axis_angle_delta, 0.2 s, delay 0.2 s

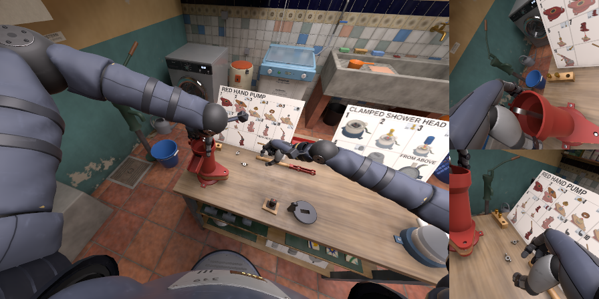R 515 -133 142, -3 40 -92, 91 40 14, 17, tips 15 24 124, 15 70 125, 6 43 75, -10 40 66, -21 39 59. L 501 117 228, -4 11 -99, -87 -49 -2, 85, tips 16 2 125, 24 -98 125, 7 -98 125, -10 -43 56, -22 -42 51. Base. Head 5 50. Camera 129 7 647, 64 5 -77, 8 -100 0

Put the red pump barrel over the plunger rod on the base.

right position: -0.1 0.0 0.1; rotation: -0.33 0.23 -0.92 0.1; thumb: 0.0 0.0 0.0; index: 0.0 0.0 0.0; middle: 0.0 0.0 0.0; ring: 0.0 0.0 0.0; little: 0.0 0.0 0.0
left position: -0.1 -0.2 -0.1; rotation: 0.79 0.62 -0.01 0.9; gripper: 7.1; thumb: -0.1 -4.1 -0.2; index: -0.2 2.1 0.1; middle: -0.1 2.1 -0.2; ring: 0.0 0.0 0.0; little: 0.0 0.0 0.0
base: 0.0 0.0 0.0
head: 0.1 0.0
